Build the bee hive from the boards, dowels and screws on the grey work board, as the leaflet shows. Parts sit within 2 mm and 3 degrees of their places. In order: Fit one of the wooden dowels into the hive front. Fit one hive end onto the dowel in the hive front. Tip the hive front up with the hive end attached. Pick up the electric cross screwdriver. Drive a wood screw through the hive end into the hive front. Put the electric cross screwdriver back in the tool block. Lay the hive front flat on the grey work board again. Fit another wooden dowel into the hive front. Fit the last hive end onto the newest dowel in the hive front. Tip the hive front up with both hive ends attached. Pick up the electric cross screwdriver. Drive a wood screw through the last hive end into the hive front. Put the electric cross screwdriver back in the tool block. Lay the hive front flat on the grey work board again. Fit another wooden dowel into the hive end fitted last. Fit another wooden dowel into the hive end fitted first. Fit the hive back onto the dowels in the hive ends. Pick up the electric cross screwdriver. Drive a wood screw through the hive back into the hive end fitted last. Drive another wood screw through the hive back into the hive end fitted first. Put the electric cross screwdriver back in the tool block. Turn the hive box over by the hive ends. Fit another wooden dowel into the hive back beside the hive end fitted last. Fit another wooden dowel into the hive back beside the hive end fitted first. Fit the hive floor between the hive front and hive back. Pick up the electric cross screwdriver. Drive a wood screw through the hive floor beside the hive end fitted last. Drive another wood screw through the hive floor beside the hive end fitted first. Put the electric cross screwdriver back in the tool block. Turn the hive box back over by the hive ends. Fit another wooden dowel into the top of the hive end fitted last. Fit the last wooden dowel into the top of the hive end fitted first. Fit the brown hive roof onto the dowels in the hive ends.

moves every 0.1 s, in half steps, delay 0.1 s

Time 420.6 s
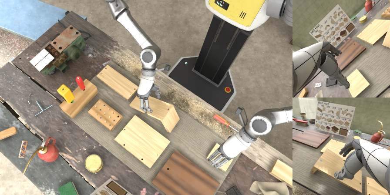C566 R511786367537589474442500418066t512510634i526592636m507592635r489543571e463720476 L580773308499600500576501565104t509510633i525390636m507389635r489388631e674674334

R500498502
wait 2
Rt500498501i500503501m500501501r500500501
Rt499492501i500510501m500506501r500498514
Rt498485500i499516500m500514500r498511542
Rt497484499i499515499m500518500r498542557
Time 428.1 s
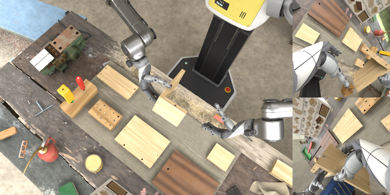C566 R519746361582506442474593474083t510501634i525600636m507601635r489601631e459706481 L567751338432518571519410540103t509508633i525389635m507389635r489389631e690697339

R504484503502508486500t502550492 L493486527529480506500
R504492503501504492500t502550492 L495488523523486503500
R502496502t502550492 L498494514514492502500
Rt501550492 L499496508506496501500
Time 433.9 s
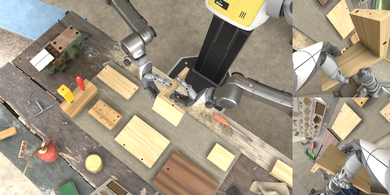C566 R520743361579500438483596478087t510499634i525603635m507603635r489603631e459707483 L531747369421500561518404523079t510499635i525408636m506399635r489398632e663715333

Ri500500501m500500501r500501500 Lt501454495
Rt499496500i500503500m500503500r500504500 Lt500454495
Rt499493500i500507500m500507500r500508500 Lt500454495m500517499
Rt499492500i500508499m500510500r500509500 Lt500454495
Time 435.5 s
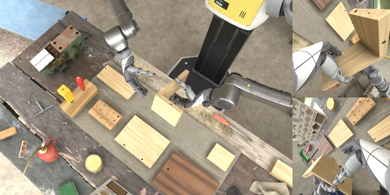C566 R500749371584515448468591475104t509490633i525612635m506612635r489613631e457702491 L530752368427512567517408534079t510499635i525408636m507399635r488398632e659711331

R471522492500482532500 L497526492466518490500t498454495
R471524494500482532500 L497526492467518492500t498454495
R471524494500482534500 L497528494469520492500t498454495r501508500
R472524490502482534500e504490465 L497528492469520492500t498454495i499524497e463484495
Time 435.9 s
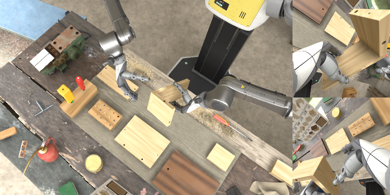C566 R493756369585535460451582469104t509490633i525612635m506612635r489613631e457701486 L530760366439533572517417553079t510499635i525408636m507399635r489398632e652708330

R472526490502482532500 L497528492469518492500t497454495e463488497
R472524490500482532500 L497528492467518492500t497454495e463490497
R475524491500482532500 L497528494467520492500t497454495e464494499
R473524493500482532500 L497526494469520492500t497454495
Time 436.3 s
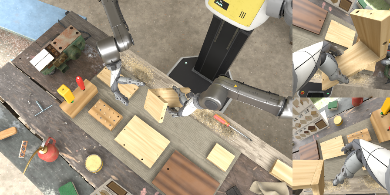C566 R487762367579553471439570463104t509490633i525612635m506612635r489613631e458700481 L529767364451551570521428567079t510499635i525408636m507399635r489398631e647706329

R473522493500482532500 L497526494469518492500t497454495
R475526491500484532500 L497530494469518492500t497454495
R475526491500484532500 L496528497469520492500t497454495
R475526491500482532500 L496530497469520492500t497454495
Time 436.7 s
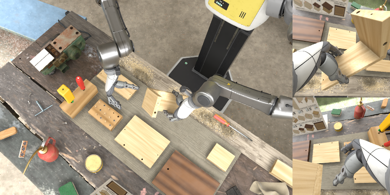C566 R479769365566573483429552453104t509490633i525612635m506612635r489613631e459700475 L529775362467572561529446579079t510499635i525408636m507399635r489398631e637706330

R475526493500480532500 L497530494467518492500t497454495
R475526493500482532500 L497528496469518494500t497454495
R477526493500482532500 L497528496469518494500t497454495
R475526493498482533500 L497530496469520492500t497454495e461504507
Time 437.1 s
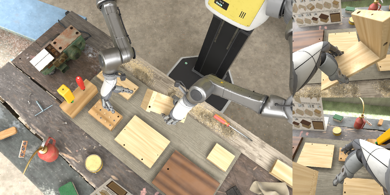C566 R472776364548587492426535442104t509490633i525612635m506612635r489613631e460702470 L528783360479586546538464585079t510499635i525408636m507399635r489398631e630707331

R475526493498482531500 L498530498469520492500t497454495e463502507
R477528493500482530500 L497530496469518492500t497454495e463506509
R477528493500482532500 L497532496469518492500t497454495
R477528493500482532500 L498532498469520494500t497454495
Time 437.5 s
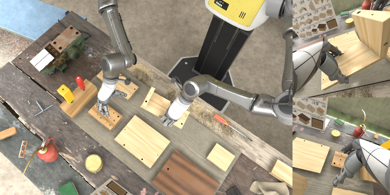C566 R465782362527596497429518432104t509490633i525612635m506612635r489613631e462705467 L528791358491596526549481585079t510499635i525408636m507399635r489398631e622708333

R477528493500482532500 L498530498469520494500t497454495
R477534495500484530500e510520485 L500534498473518493500t497454495
R483546496499486524500 L500544498479514495500t497454495
R490550497498490516500 L502546498486508498500t497454495
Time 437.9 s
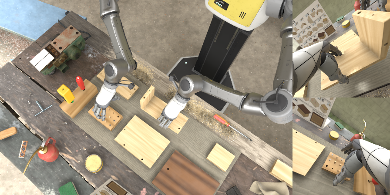C566 R459790360505600500436503423104t509490633i525612635m506612635r489613631e464710465 L527799356499600505560497580079t510499635i525408636m507399635r489398631e615713336

R496538501 L502532500t497454495e489522509
R502520502 L502514502498500500500t497454495
L504504501t497454495
R502500502 Lt497454495
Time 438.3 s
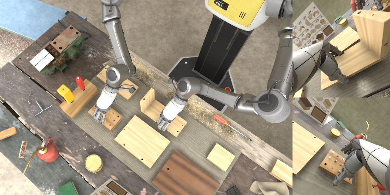C566 R458798360500600499439500421104t509490633i525612635m506611635r489613631e465714464 L527806356501600500562500578079t510499635i525408636m507399635r489399631e614716337

R502498502 L502496502t497454494
Lt497454494
Lt497454495
Lt497454495m499517499r500508500
R502496500 L502494500t497454495
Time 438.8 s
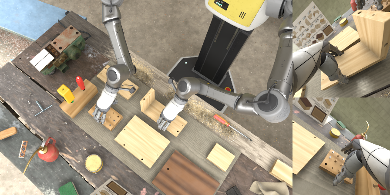C566 R458798360500600499439500421104t509490633i525612635m506611635r489613631e465714464 L527806356501600500562500578079t510499635i525408636m507399635r489399631e614716337

Lt497453495
Lt497453495r500509501
Lt497453495
Lt497453495
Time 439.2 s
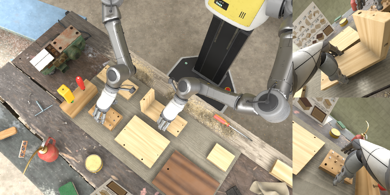C566 R457797360500600499439500421104t509490633i525612635m506611635r489613631e465714464 L527806355501600500562500578079t510499635i525408636m507399635r489399631e614716337

Lt497453495
Lt497453494r500508500
Rr500498501 Lt497453494
Rr499477500 Lt497453494
Ri501501500m500501500r499444483 Lt496453495r500509501
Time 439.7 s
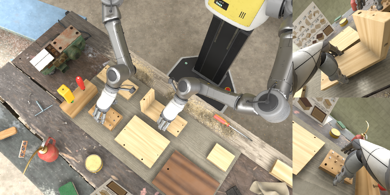C566 R458797360500600499439500421104t509490633i525612635m506611635r489607632e465714464 L527806355501600500562500578079t510499635i525409636m507399635r489399631e614716337

Rr500436456 Lt496453495
Rr500458442 Lt496453495
Rr501486458 Lt496453494r500508500
Rr501499482 Lt496453494
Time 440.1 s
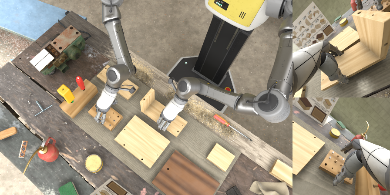C566 R458797360500600499439500421104t509490633i525611635m507612636r488543576e465714464 L527806355501600500562500578079t510499635i525409636m507399635r489399631e614716337

Rr501500496 Lt496453494
Lt496453494r500509501
Rt501504501i500499500m500498500r500500499 L502500502500500502500t496453494
Rt501508501i500496500m500495500 L502510502503500506500t496453494
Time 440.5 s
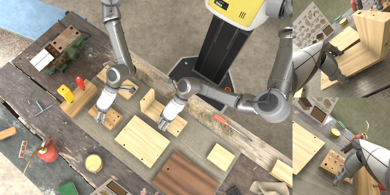C566 R457797360500600499439500421104t509491633i525611635m507612636r489543572e465714464 L527806355500600500562500578079t510499635i525408636m507399635r489399631e614716337

Rt502510501i500493500m500492500 L504518501505500509500t496453494
Rt502511500i500494499m500490500 L504520499505498509500t496453494r500508500
Rt502509500m500489500 L504518499505498507500t496453494
Rt502509500i500495499m500489500 L504514501503500504500t496453494
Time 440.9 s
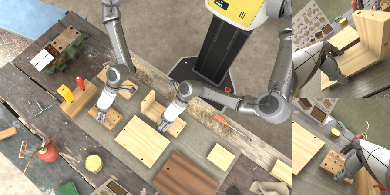C566 R458797360500600499439500421080t511504634i525601636m506601635r489543571e465714464 L527811356495600504561500579079t510499635i525408636m507399635r489399631e617721338

Rt502509500i500493500m500489500 L502510502t496453494r500509501
Rt502510500i500490500m500489500 Lt496453494
Rt502510500i500489500m500489500 L502502502t496453494
Rt502510500i501489500m500489500 Lt496453494
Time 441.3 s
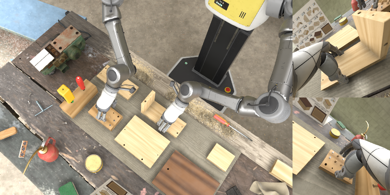C566 R458797360500600499439499421057t513516634i525590636m506587636r489543571e465714464 L527812355494600503561501579079t510499635i525409636m507399635r489399631e618723338

Rt501509500i501490500m500489500 Lt496453494r500508500
Rt501509500i500489500m500489500 L502502502t496453494
Rt501509500i500489500m500489500 L502498500500500500500t496453494
Rt502509500i500489500m500489500 Lt495453494m501516499r500509500
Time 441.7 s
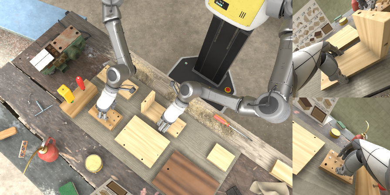C566 R458797360500600499439500421032t515527634i526577636m506573636r489543571e465714464 L527812355494600502561502579079t510499635i525409636m507399635r489399631e618723338

Rt501509500i500492500m500494500 Lt495453494
Rt501503500i500494500m500496500 L502498502t495453494
Rt500503500i500495500 Lt496464497i499517498m500512499r500507501
Rt500502499i500497499m500497499 Lt498488501i500506500m500504500r500502500
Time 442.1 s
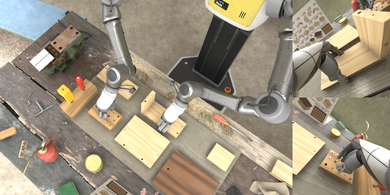C566 R458797360500600499439500421017t516534634i526568636m506566636r489543571e465714464 L527812355494600502561502579079t510500634i525409636m507399635r489399631e618723338

Rt501509498i499495499m500495498r500500497 Lt500501500i500499500m499500500r500499500
Rt500499500i500499500m501500500r500500499 Lm500499500
Rt500499501r500500501 Li500499500m500499500r500499500
Rm500503501r500500502 Lt500499500i500499500m500499500r500499500
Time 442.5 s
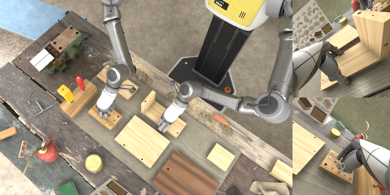C566 R458797360500600499439500421012t516536634i526565635m507564635r489543570e465714464 L527812356494600503561501579084t510503634i525407636m507398635r489398631e618723338

Ri500501500 Lt500501501i500497500m500497500r500497500
Lt499506499i500490499m500492500r500492500
Lt499507499i499485500m500489500r500492500
Li499488500m500493500r500493500
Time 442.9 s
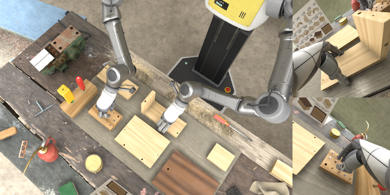C566 R458797360500600499439500421014t516535634i526566635m507566635r489543572e465714464 L527812355494600503561501579093t509506634i526401636m507393635r489392631e618723338

hold
Li500497499
L502496502
L502482502502500500500
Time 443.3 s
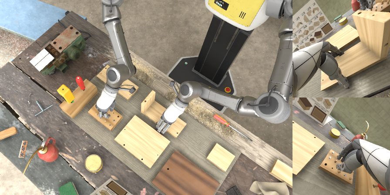C566 R458797360500600499439500421014t516535634i526566635m507566635r489543572e465714464 L527812356494600503561501579104t509510633i525390635m507388635r489388631e618723338

L502462500t500499500i500499500
L502432500e500456486
L502406502e500436482
L504396499e504428481
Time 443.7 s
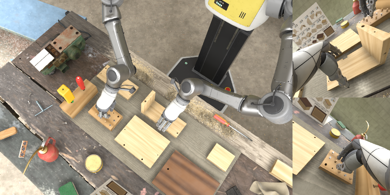C566 R458797360500600499439500421014t516535634i526566635m507566635r489543572e465714464 L527801355494600504561501579104t509509633i525389635m507388635r489388631e619717336

L509398495e516426480
L533418475e540434479
L559442456e566448479
L577462441e586456481
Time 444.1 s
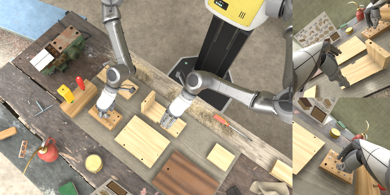C566 R457797360500600499439500421014t516535634i526566635m507566635r489543572e465714464 L534781350494600503561501579104t509509633i525389635m507388635r489388631e628700330

L581478439e589468486
L561488456e570482493
L535492475e536486497
L515496490
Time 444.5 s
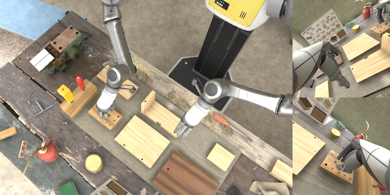C566 R458797360500600499439499421014t516535634i526566635m507566635r489543572e465714464 L546778341494600504562501579104t509509633i525389635m507388635r489388631e642695328

L504498497
hold
R502498502
hold
hold
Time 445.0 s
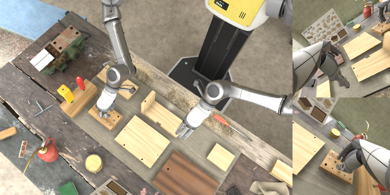C566 R458797360500600499439500421014t516535634i526566635m507566635r489543572e465714464 L547777340494600504561500579104t509509633i525389635m507388635r489388631e644694328

L500500502
hold
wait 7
Lt500498501i500498499
Lt503476505i501486495m499492499r499498500
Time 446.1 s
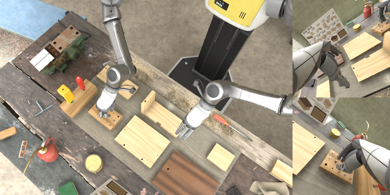C566 R458797360500600499439500421014t516535634i526566635m507566635r489543572e465714464 L547778340494600504561500579104t509509633i525389635m507388635r489388631e643694328

Lt510437501i502475488m499474494r498486496
Lt517407482i503463475m498458484r495471487
Lt517414468i503474480m499461481r494468483
Li502484485m499477485r495476484
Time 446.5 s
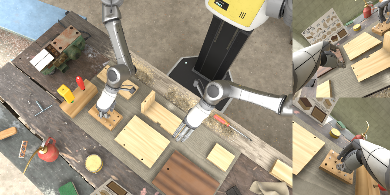C566 R458797360500600499439500421014t516535634i526566635m507566635r489543572e465714464 L547778340494600504561500579055t524422624i528354615m505347622r484360620e643694328

Lm500490491
Lt502492492i500496496m500495494r498491491
Lt500501498i494514512m499516512r499501501
Lt498517497i490551527m499571521r501538519
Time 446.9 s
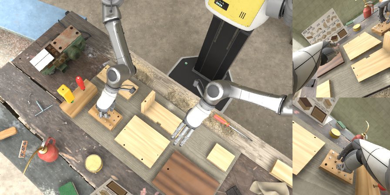C566 R458797360500600499439500421014t516535634i526566635m507566635r489543572e465714464 L547778340494600504561500579037t530399605i527353613m505340615r481347608e643694328

Lt495537491i491584524m501608490r505592508
Lt494547484i496574511m502592458r508601463
Lm505545452r507566447
Lt499516487i501522497m502508474r503521459
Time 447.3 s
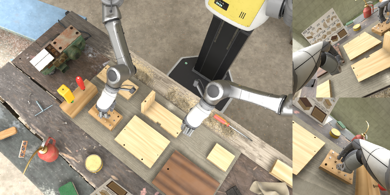C566 R458797360500600499439500421014t516535634i526566635m507566635r489543572e465714464 L547778340494600504561500579000t523441597i517430639m506449599r488450600e643694328

Lt500504493i500506499m500501490
Lt500503498i500503499m500500494r500500494
R501502496 Lt500503498i501506498r500499495
R500510486502500500500 Lm500501498r500499497
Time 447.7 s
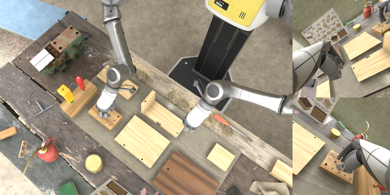C566 R458798359500600499439500421014t516535634i526566635m507566635r489543572e465715464 L547778340494600504561500579000t523451587i519447635m507452581r489457573e643694328

R502516482
R501518490500502502500
R502520500
R501518504 Li499498501
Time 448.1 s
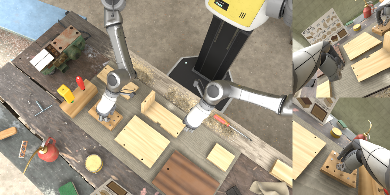C566 R458802357500600500438500421014t516535634i526566635m507566635r489543572e467717460 L547778339494600504561500579000t522453587i519451634m507453580r489456572e643694328

R500512502
hold
hold
Rt500502500i500498500m500498500
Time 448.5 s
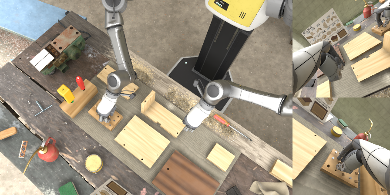C566 R457804357500600500438500422014t516535634i526566635m507566635r489543572e468719460 L547778340494600504561500579000t522452587i519449634m507453580r489456572e643694328

Rt501506500i500495500m500495500
Ri500495500m500495500
Rt501506500i500494500m500495500
Rt501506500i500494500m500495500
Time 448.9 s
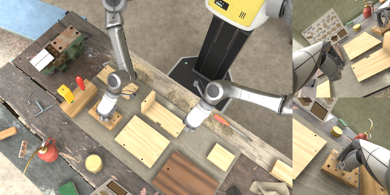C566 R457804357500600500438500422004t517540635i526561636m507560636r489543572e468719460 L547778340494600504561500579000t522452587i519448634m507453580r489456572e643694328

Rt501505500i500494500m500495500
Rt500504499i499498499m500498499r500500499
Ri499499499r500500498
R500498502r500500497 L504502499500502502500
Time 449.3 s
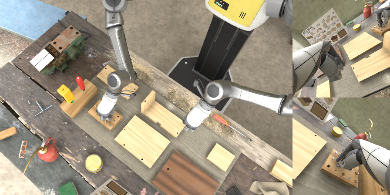C566 R457804357500600500438500422000t517542635i525557636m507558635r489543571e468719460 L547778340494600504561500579000t522452587i519448634m507453580r489456572e643694328

R500486502t501505498i500498499m500498499 L527518476495506507500
R502470502r500501498 L556536450490512513500
R514458498500498500500 L573546438488516516500e600536511
R528452496 L576550436486516518500e603540519
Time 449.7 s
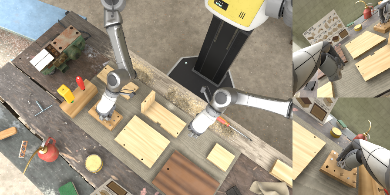C566 R458799356500600500439500421000t517544634i526557635m507557635r489544568e467716461 L556784330487599498567510573000t522452587i519448634m507453580r489456572e658700329

R551454491500498500500 L574550436486516518500e600544525
R577456486500496500500e507476473 L574550436488516518500e595548530
R594468482502494500500 L572550436488516518500e588556537
R600480479502492500500 L573550438486516518500e585568545
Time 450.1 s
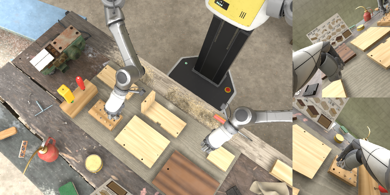C566 R473790353500600500441500420000t517544634i526557635m507557635r489544568e467711457 L571795316474596491573525563000t522452587i519448634m507453580r489456572e679709336

R602490479500492500500 L558538452490514513500e562564540
R604496480500494500500 L537524471495508507500e538550531
R602500481500494498500 L517510488e516532518
R600498481500494498500 Le503514506
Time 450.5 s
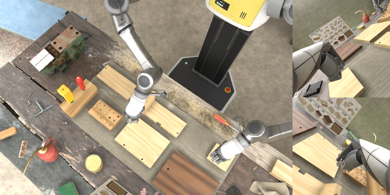C566 R496789348500600500445500417000t517544634i526557635m507557635r489544568e472713448 L579801308468594488576532557000t522452587i519448634m507453580r489456572e689719342

R601498483500494500500
R602500481500494500500
R602502481500492500500
R602506481500492500500e551514445
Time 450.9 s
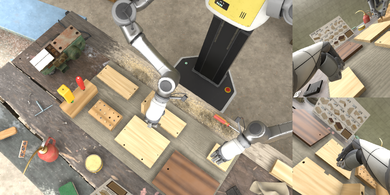C566 R516789344500600500448500414000t517544634i526557635m507557635r489544568e479717440 L579801308468594488575533557000t522452587i519448634m507453580r489456572e689719342

R598516481500494500500e557520446
R592528482500494500500e559526454
R575540488
R552546493500498498500
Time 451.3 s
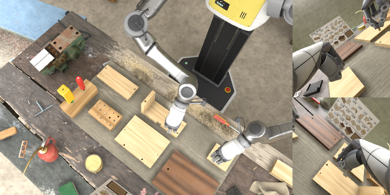C566 R538796339499600501453500412000t517544634i526557635m507557635r489544568e493723428 L579801308468594488575533557000t522452587i519448634m507453580r489456572e689719342

R526538499
R508522501498498500500
R500508502
R499502504
